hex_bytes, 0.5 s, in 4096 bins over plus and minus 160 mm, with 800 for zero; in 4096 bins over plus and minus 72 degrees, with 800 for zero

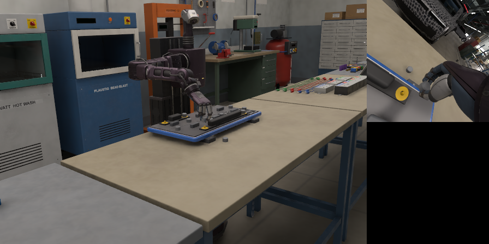R 76 369 1411, 0 100 -1, 71 -1 -71, 18, tips 13 24 105, 20 54 106, 6 55 106, -9 34 53, -18 33 47. Base. Camera 468, -1 26 97, 100 3 0

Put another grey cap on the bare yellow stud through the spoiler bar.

8FF72883D8027FA7A4F69800800800800800800800800800800800800800800800800800800
